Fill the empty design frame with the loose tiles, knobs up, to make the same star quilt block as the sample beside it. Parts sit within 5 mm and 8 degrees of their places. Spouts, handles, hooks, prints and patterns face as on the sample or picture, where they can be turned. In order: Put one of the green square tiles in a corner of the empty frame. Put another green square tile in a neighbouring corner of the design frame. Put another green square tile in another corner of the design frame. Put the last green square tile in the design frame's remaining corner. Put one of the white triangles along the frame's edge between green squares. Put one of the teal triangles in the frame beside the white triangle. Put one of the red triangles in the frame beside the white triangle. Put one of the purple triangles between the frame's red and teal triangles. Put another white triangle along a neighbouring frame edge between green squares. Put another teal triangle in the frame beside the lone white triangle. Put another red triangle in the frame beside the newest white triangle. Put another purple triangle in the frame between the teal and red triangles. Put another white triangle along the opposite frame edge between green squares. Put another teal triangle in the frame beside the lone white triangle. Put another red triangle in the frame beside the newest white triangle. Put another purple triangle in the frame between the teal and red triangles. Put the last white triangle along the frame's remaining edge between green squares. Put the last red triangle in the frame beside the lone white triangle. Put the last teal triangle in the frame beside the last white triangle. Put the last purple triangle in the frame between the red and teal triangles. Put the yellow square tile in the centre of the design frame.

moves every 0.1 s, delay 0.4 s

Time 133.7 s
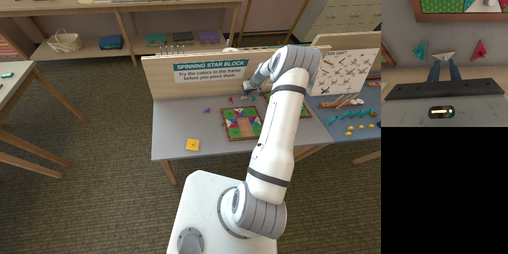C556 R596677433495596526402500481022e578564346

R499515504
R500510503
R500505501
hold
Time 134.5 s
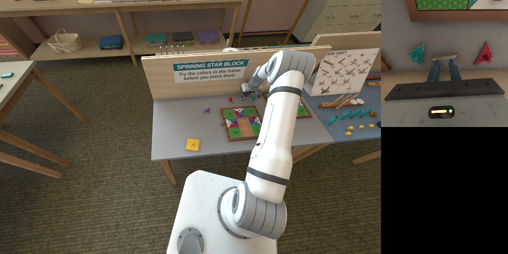C556 R596683434495596526402500481022e578569349

hold
hold
hold
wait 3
R500493500
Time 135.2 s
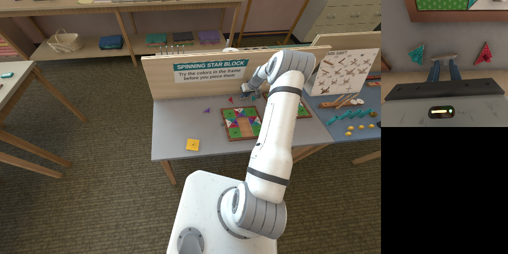C556 R596683434495596526402500481013e578569349

R500480500
R499470491500501500500
R497469474500502500500
R495475459500503500500
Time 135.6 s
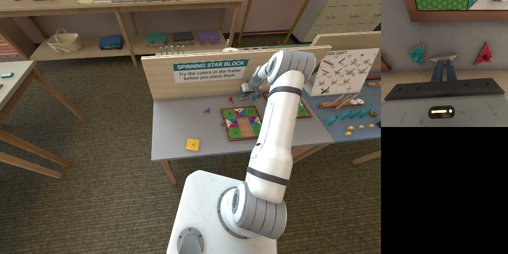C556 R596682434495596526402500481009e578568348

R494485451499503500500
R494494448499503500500
R494499447499503500500
R493500447500503500500
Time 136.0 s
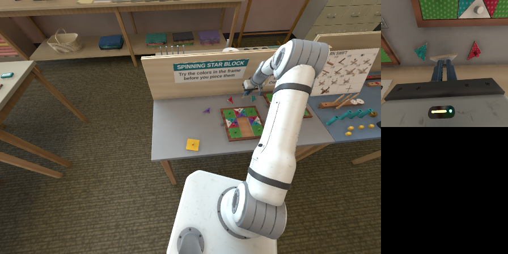C556 R595670425495596526401500483009e576555340

R493500447500503500500
R494500447499504500500
R494500447499504500500
R494501447499503500500
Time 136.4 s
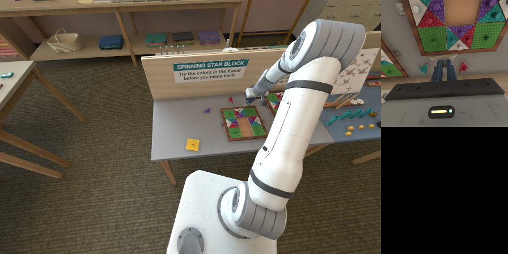C556 R592669402497596526401500488009e574542329

R494502447500503500500
R494505453500503501500
R495509463
R497512471499502500500
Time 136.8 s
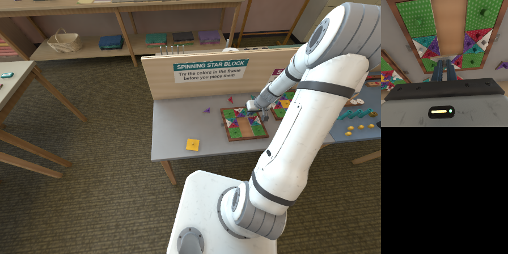C556 R590669380498597526400500493009e573533319

R498515480
R498519490
R499516497
R500508500
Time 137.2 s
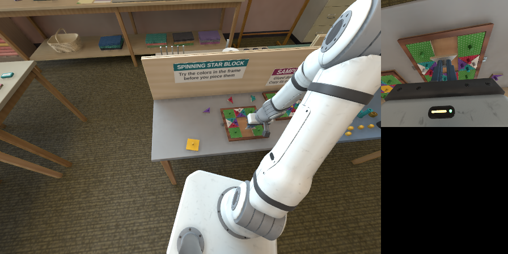C556 R588672363499597526400500497009e574530314

hold
hold
R500501500
R500505500
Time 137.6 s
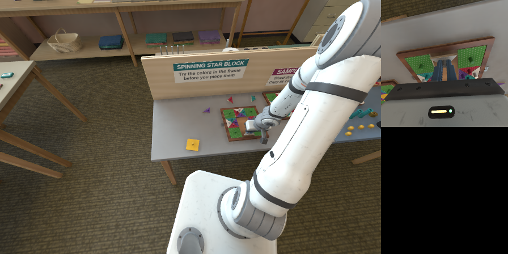C556 R588678360499597525400500497009e576533317

R500508499
R500509499
R500507498
R500503497
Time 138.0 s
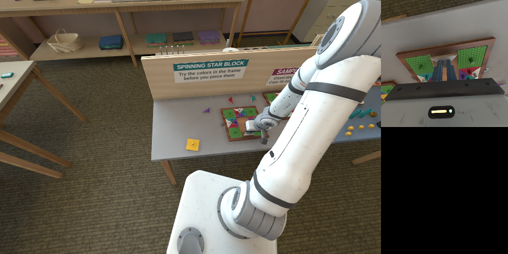C556 R588679361499597526400500497009e576534318

hold
hold
hold
R500500500
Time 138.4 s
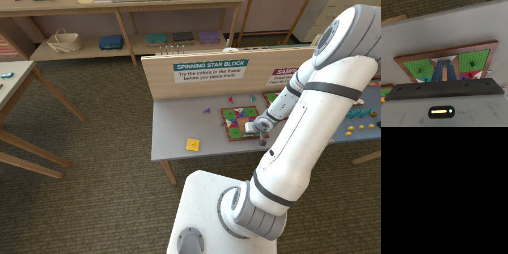C556 R588682360499597526400500497009e578536320

hold
hold
hold
R500500500500500500513
hold
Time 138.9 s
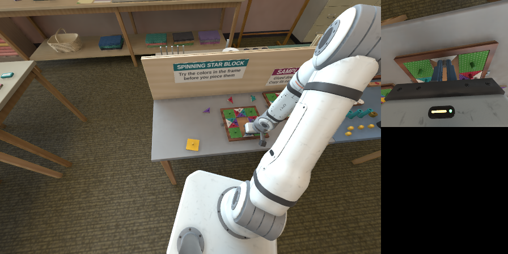C556 R588682360499597526400500497009e577536320

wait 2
R500496500
R500487501
R499480501
R499480504
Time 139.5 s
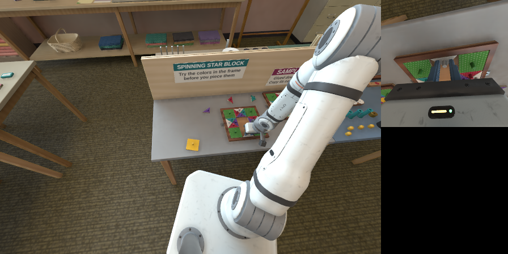C556 R588682360499597526400500497022e578536320

R498485511499500500500
R497490517498500500500
R495492519498499500500
R496492519498500500500
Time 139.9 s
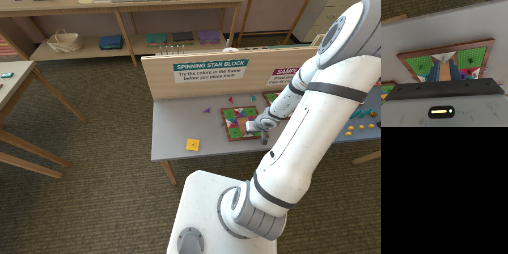C556 R588676360499597526400500497022e575531315

R495492523498500500500
R492494536497500500500
R489497549497499500500
R489499555496499500500
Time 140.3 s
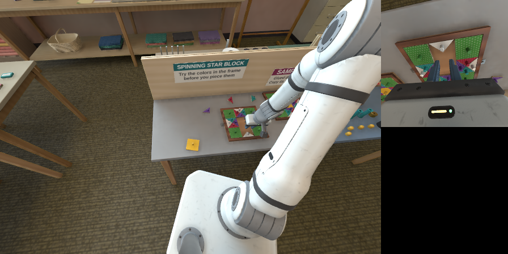C556 R586671367499597524400500496022e572531315

R488500556496500500500
R488500556496500500500
R488500555497499500500
R488501555497499500500
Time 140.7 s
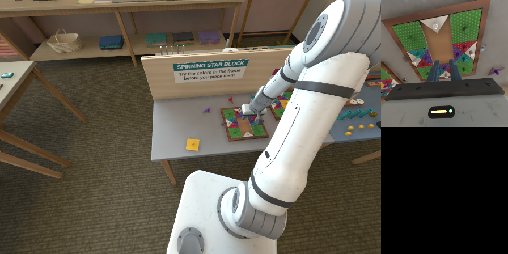C556 R582669384499598520400500495022e568536324

R488503553497500500500
R489507549497500500500
R492512540498499500500
R495517524499499500500
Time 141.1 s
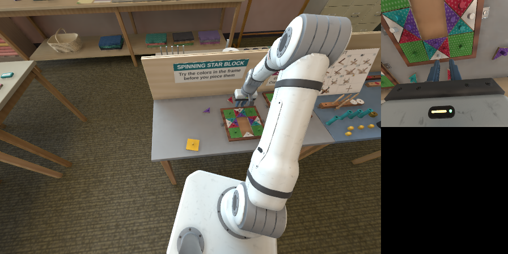C556 R577669407499599514400500495022e565547336

R498518509
R500511501
hold
R500500500
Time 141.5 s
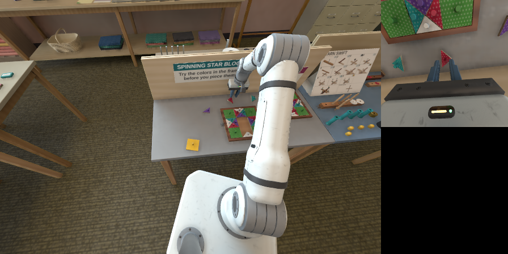C556 R573673426499600509400500494022e563561347

hold
R500502500
R500508501
R500514501
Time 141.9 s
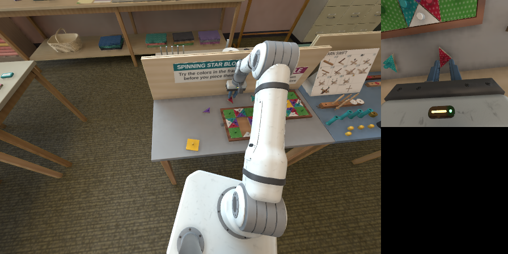C556 R573678427499600509400500494022e563563348

R500514501
R500510500
hold
hold
